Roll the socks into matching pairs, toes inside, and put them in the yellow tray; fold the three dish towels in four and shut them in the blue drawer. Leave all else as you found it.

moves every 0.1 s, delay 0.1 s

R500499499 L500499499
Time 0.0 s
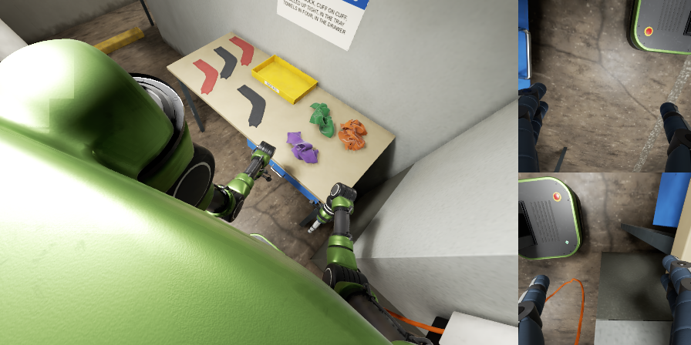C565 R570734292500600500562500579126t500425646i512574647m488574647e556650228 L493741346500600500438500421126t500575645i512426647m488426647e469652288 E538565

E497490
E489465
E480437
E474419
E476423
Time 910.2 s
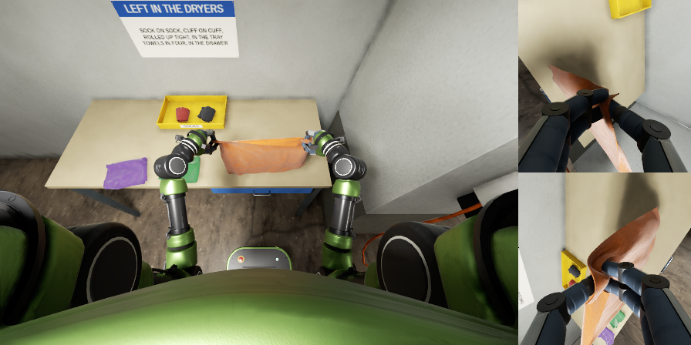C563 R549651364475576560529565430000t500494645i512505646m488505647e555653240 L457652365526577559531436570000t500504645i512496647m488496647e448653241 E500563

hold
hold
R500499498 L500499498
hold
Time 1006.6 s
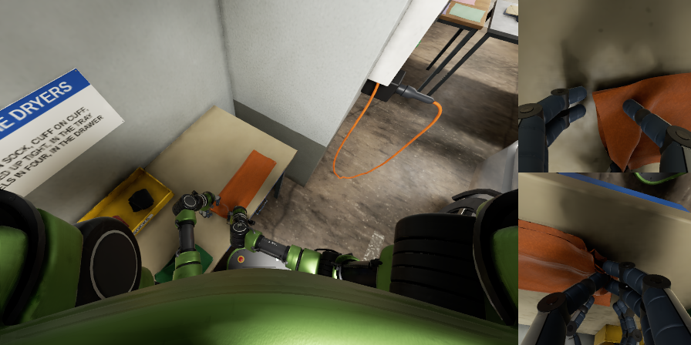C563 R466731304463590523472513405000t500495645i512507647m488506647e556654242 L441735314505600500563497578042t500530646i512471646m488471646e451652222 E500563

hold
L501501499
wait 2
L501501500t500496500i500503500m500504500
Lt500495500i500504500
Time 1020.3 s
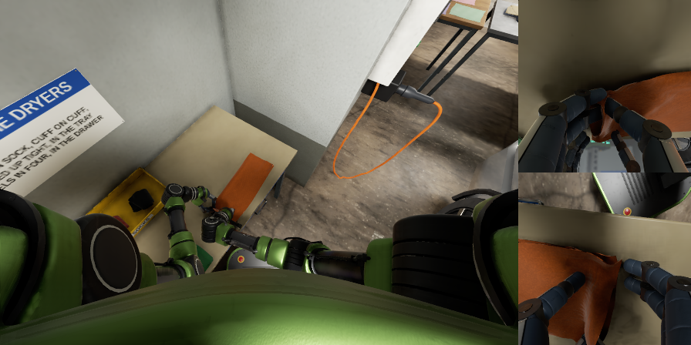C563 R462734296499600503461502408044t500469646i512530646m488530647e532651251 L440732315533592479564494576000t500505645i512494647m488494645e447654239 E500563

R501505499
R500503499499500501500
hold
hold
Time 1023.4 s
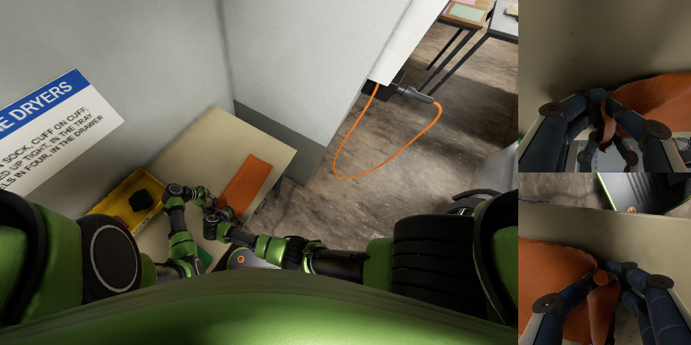C563 R463736300500600505460505409000t500489646i512508647m488503648e531651252 L440732315533592479564494576000t500505645i512494647m488494645e446654239 E500563

Ri500494500
Rt500501500i500494500
Rt500509496i500494497m500492496
Rt500518491i500488493m500485492
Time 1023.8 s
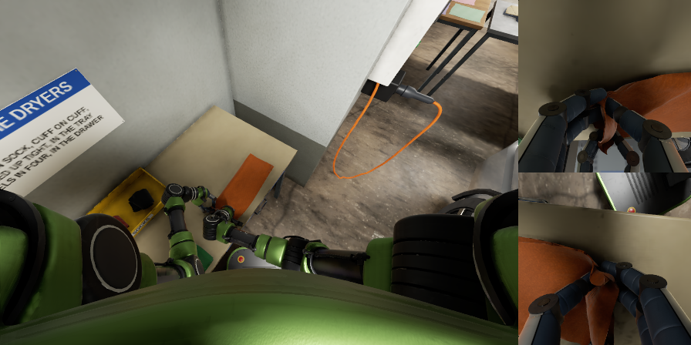C563 R463736300500600505460505408000t500487646i512504647m488502648e531651252 L440732315533592479564494576000t500505645i512494647m488494645e446654239 E500563

R503502500t500525487i500483490m500480489
R503499500501499502500 L501498500501500501500
R504496500503499504500 L502496500501500502500
R505493501504498506500 L503494500503500504500
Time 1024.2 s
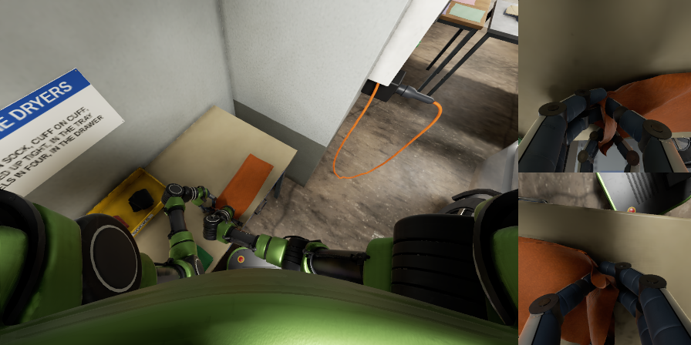C563 R463736300500600505460505408000t500489645i512503646m488501647e532651252 L440732315533592479564494576000t500505645i512494647m488494645e446654239 E500563

R505489501505497509500i500484491 L504492501504500506500
R505486501506496511500 L504490501505500507500
R506485501507496512500 L504489501505500508500
R505484502507496513500 L504488502505500508500
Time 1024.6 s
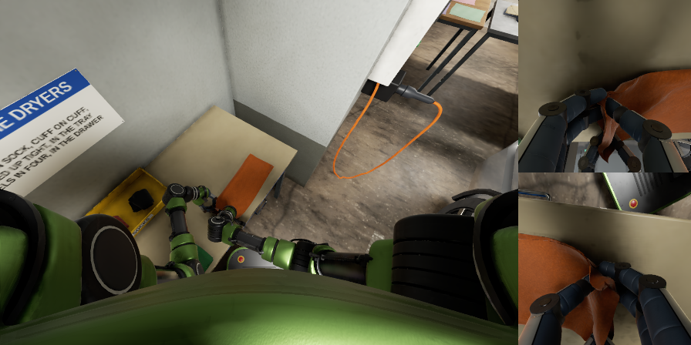C564 R464733300492599509462506408000t500490645i512502646m488501647e539652249 L441730315528594483565495576000t500505645i512494647m488494645e448654236 E500563

R505484502507496513500 L504488501505500509500
R505484502507496513500 L504488502505500508500
R505485501507496512500 L504489501505500508500
R504488501506497510500 L503491502505500506500
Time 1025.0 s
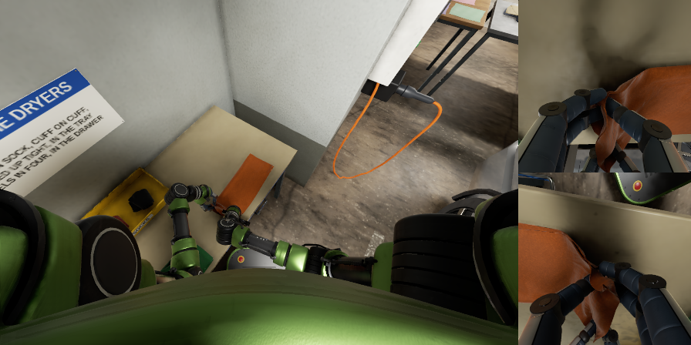C563 R465729301478596516465507406000t500490645i512502646m488501647e549654245 L442727316519597487565497576000t500505645i512494647m488494645e449653231 E500563

R504490501505497508500 L503493501504500505500
hold
R501496500502499503500 L501497500501500502500
R501499499
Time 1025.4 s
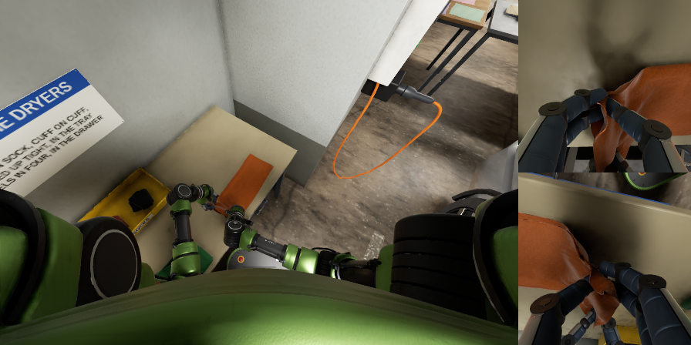C563 R465725302468592520468509406000t500490644i512502646m488501647e555654243 L442725317513599492565498576000t500505645i512494647m488494645e449653228 E500563

hold
hold
hold
R502496501 L501496501
R503492503 L503492503
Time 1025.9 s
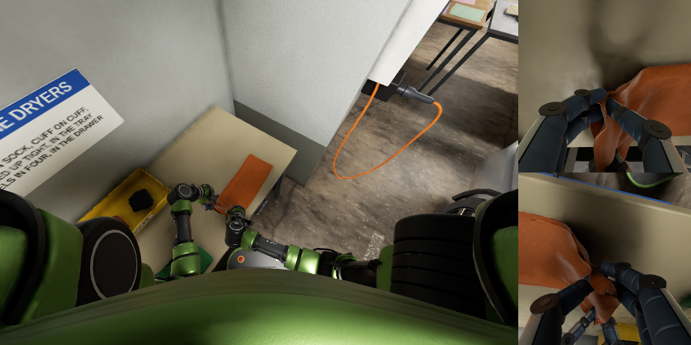C563 R466725302467592521468510406000t500490644i512502646m488501647e556654242 L442725317513599492565498576000t500505645i512494647m488494645e449653227 E500563

R505487506501499501500 L505487506501500501500
R507483509 L506484509
R509481511501499502500 L508481511501500502500
R510479512 L509479513501500502500
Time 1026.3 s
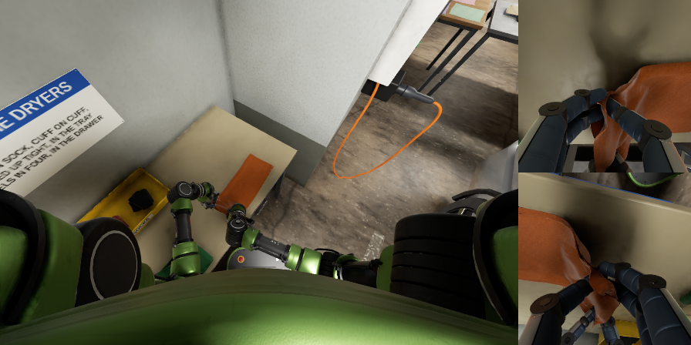C563 R467722304467592521468510406000t500490644i512502646m488501647e557654242 L443722318512599492565498576000t500505645i512494647m488494645e449653228 E500563

R511479513502499502500 L510478514
R512479515 L510479514501500502500
R512480515502499501500 L510480515
R512481516502499501500 L511481515502500502500
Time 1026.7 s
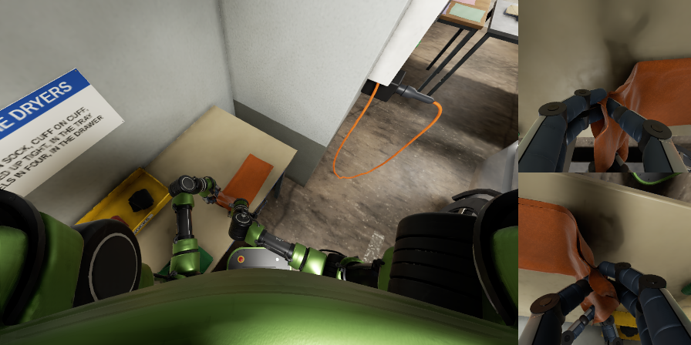C563 R469716308465591522469511405000t500490644i512502646m488501647e560654240 L446715323510599493565499576000t500505645i512494647m488494645e447653229 E500563

R512482516 L511482517
R513483517502499501500 L512483517
R514484518 L512484518
R514484518 L512485518
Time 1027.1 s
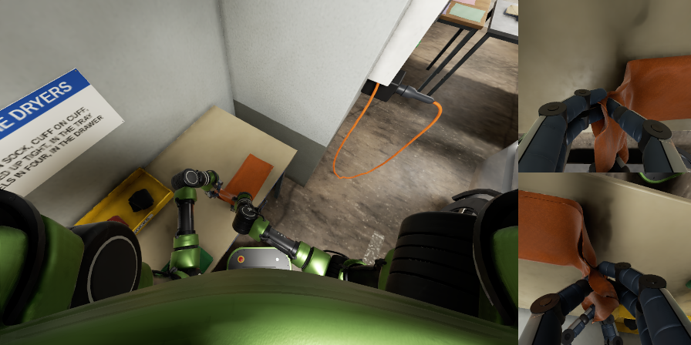C563 R473710313464590523470512405000t500490644i512502646m488501647e561654239 L449710328509599494565499576000t500505645i512494647m488494645e446654232 E500563

R514485519501499500500 L513485520
R514486519 L513487520
R514488519 L513488520
R513489518 L512490519
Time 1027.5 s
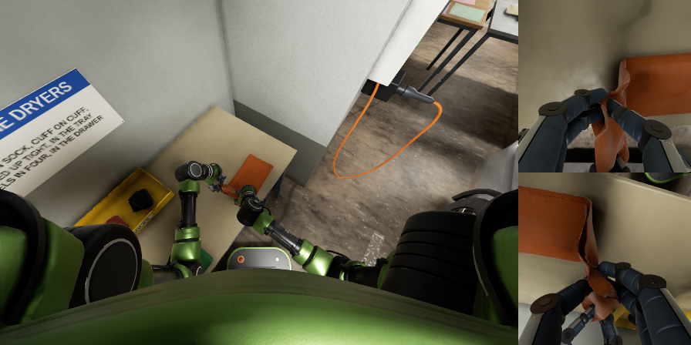C563 R477706320463590523471512405000t500490644i512502646m488501647e561654238 L453705334508599495565499576000t500505645i512494647m488494645e445654238 E500563

R512491515 L511491516
R510493512 L509493512
L505496508
R504497503
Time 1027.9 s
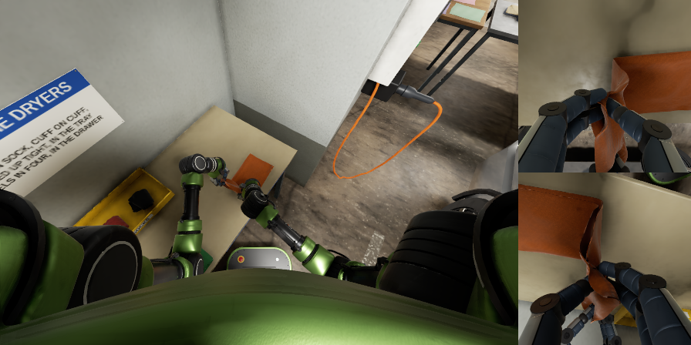C564 R480703325463590523471512405000t500490644i512502646m488501647e560654238 L457702340509599495565499576000t500505645i512494647m488494645e444654243 E500563

L501499501
hold
hold
hold
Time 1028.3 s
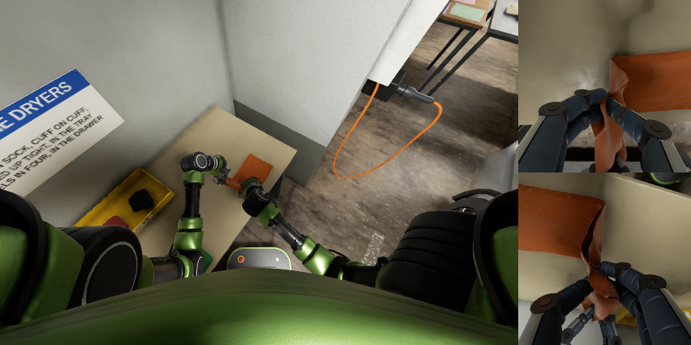C563 R481702326463590523471513405000t500490644i512502646m488501647e560654238 L457702341509599495565498576000t500505645i512494647m488494645e444654244 E500563

hold
B504497500
B515490500
R501500500500499500500 B529482500
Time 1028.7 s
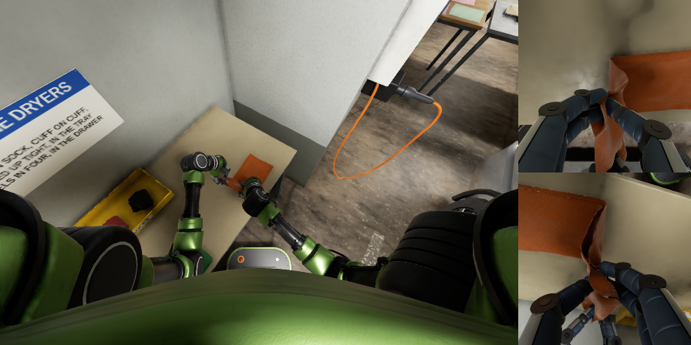C563 R482702326463590523471513405000t500490644i512502646m488501647e561654238 L458702341509599495565498576000t500504645i512494647m488494645e445654245 E500563

R503501503 L502502503 B541475500
B547471500
B547470500
B540474500
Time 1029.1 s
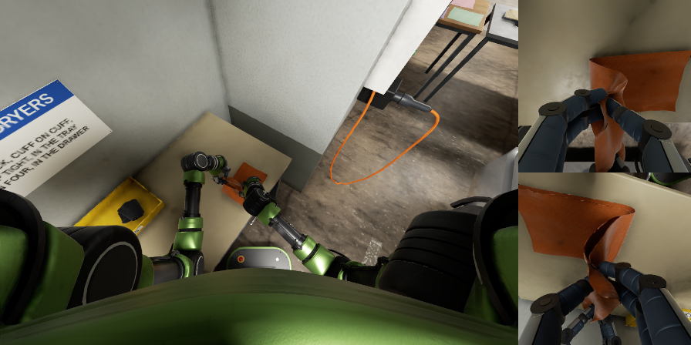C563 R481703334463590523471513405000t500490644i512502646m488501647e558654243 L457703349509599495566498575000t500504645i512494647m488494645e442655251 E500563

B528482500
B514492500
hold
hold
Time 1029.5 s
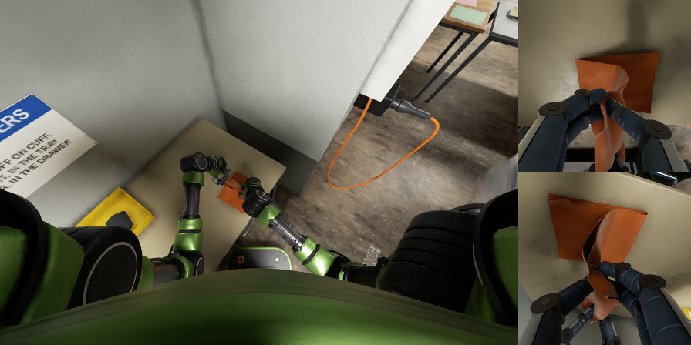C564 R483704327463590523470512405000t500490644i512502646m488501647e560655236 L459703342508600494567499575000t500505645i512494647m488494645e444655245 E500563

hold
hold
hold
hold
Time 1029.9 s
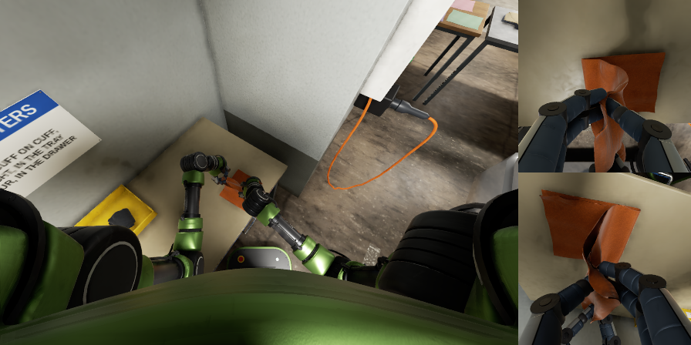C562 R479701333463590523472513405000t500490644i512502646m488501647e558653245 L455701348509599495566498575000t500504645i512494647m488494645e442653252 E500563

hold
hold
hold
hold
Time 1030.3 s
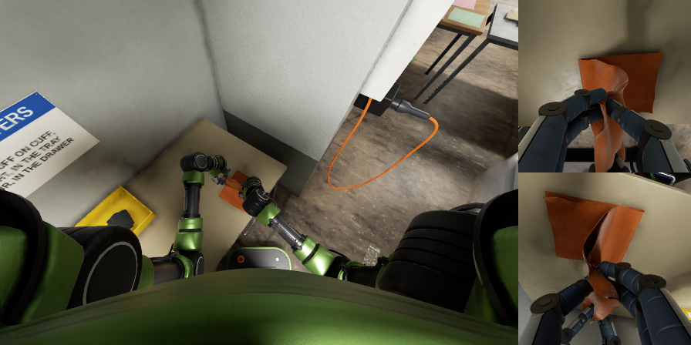C563 R480704327463590523471513405000t500490644i512502646m488501647e557656237 L456704342508599494566499575000t500504645i512494647m488494645e442656246 E500563

hold
hold
R502502502499500501500 L502502502499500501500
R504503504498499501500 L504504504498500501500
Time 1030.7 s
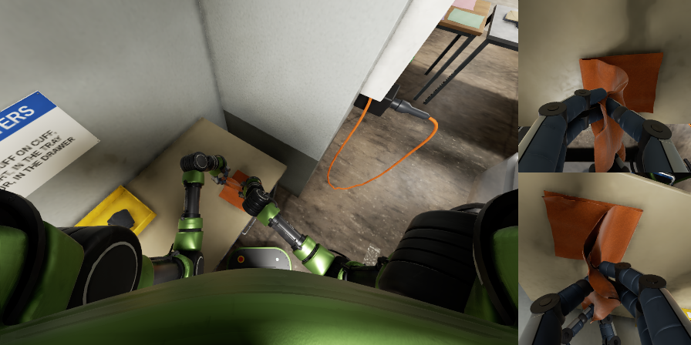C563 R480705328463590523471513405000t500490644i512502646m488501647e558656238 L456704343509599494566498575000t500504645i512494647m488494645e442656247 E500563

R506506507497498502500 L506507507496500502500
R508509509496497503500 L507509510495501503500
R510512512495497504500 L508512513494501504500
R511514514494497504500 L509514515494501505500
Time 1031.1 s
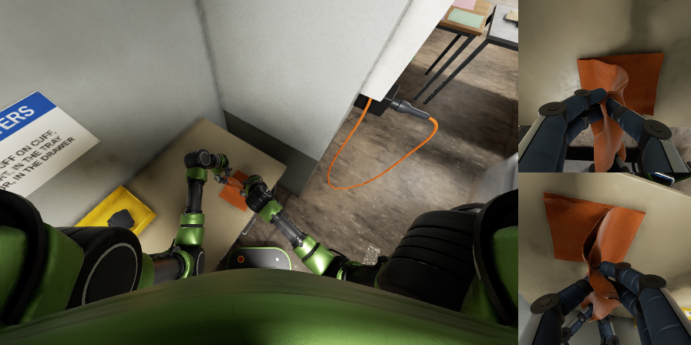C563 R482707330461590519473509404000t500490644i512502646m488501647e557656238 L458706345506599490567503575000t500505645i512494647m488494645e442656250 E500563

R512515515494497504500 L510515515493501505500
R512515514494497504500 L510516515493500505500
R512516514495497504500 L510516515494500505500
R511516514495497503500 L509516515495499504500
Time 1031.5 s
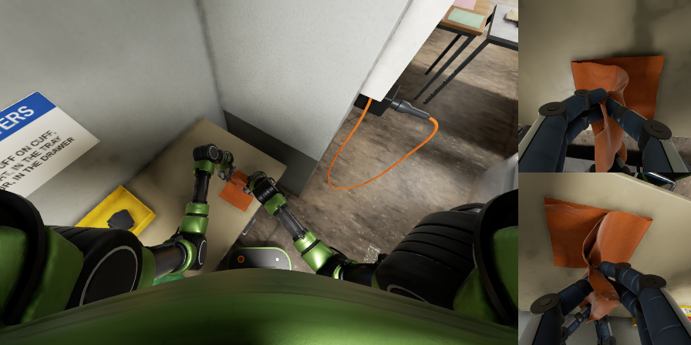C563 R488709336456589511477501403000t500490644i512502646m488501647e559653242 L464708351501598483566512574000t500505645i512494647m488494645e447652260 E500563

R511516514496498503500 L509517514496498504500
R511517513496498503500 L509517514496498504500
R511517513496498503500 L509518514496498504500
R511518513496498502500 L509518514496498504500
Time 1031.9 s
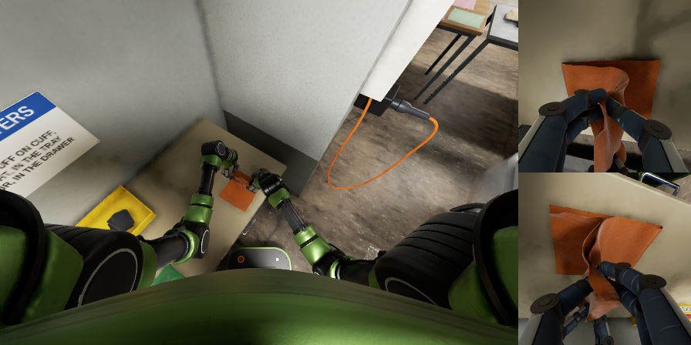C563 R491715341453588505480495402000t500490644i512502646m488501647e556653246 L467714356497597477564520574000t500505645i512494647m488494645e449650270 E500563

R510518513496498502500 L509518513497498504500
R510518512496498502500 L509518513498498505500
R509518511497498502500 L508518511499498506500
R508517509497498502500 L507517510500498507500
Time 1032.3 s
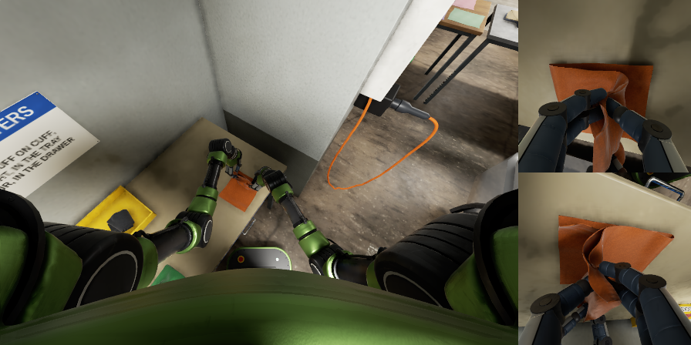C563 R493720344451587501482491402000t500490644i512502646m488501647e555653249 L469719359494596474562525575000t500505645i512494647m488494645e450648275 E500563

R507515508498498502500 L506515508500499507500
R505512506498499502500 L504512506501499506500
L503507504
R502503501 L501504501m500515493
